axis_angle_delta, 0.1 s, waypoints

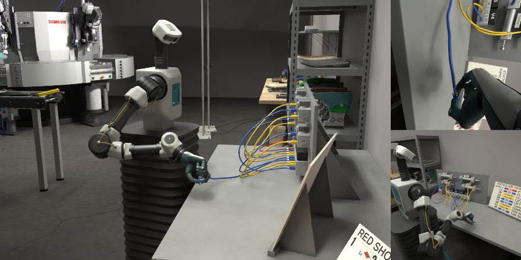R 352 -372 65, 42 -64 -65, 81 59 -5, 3, tips 18 34 106, 19 58 108, 7 45 63, -10 43 55, -22 42 50. Base. Camera 966 -1828 651, -39 89 -22, 92 39 -1

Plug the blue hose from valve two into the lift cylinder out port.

position: 0.1 -0.1 0.0; rotation: -0.02 -0.31 -0.95 0.2; gripper: 0.0; thumb: 0.1 1.0 -0.6; index: 0.2 -1.0 -0.6; middle: 0.0 0.0 0.0; ring: 0.0 0.0 0.0; little: 0.1 -0.1 0.1
base: -1.2 2.4 2.2
